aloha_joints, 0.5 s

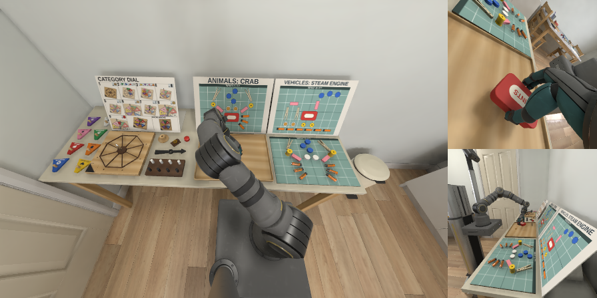R joints -60 54 -44 85 13 84 137, 423 133 65, 0 0 -100, -55 -84 0, 51, tips 13 8 104, 18 72 105, 4 72 105. Torso joints 481. Base. Camera 10 163 700, 56 2 -83, 4 -100 0
[-1.038, 0.945, -0.773, 1.483, 0.231, 1.461, 2.400, 0.63, 0.013, 0.008, 0.104, 0.018, 0.072, 0.105, 0.004, 0.072, 0.105, 0.481, 0.000, 0.000, 0.000]

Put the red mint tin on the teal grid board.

[-0.838, 0.891, -0.897, 1.697, 0.265, 1.379, 2.335, 0.45, 0.014, 0.028, 0.102, 0.017, 0.058, 0.104, 0.004, 0.064, 0.104, 0.481, 0.000, 0.000, 0.000]
